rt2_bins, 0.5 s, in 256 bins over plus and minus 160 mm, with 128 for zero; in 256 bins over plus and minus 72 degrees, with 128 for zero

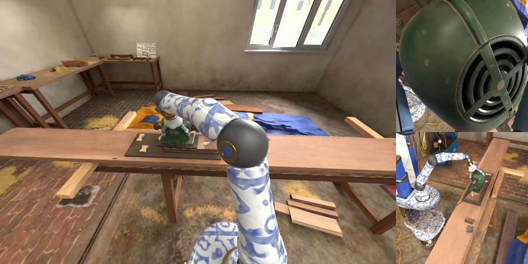R 586 277 227, 50 -3 -87, 40 -88 26, 140, tips 0 -78 146, 72 44 142, -62 34 148. Base. Head 1 39. Camera 26 153 660, 77 2 -63, 2 -100 0

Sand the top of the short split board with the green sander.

0 127 105 129 128 128 128 30 128 128 128 128 128 128 129 128 128 128 129 128 128 128
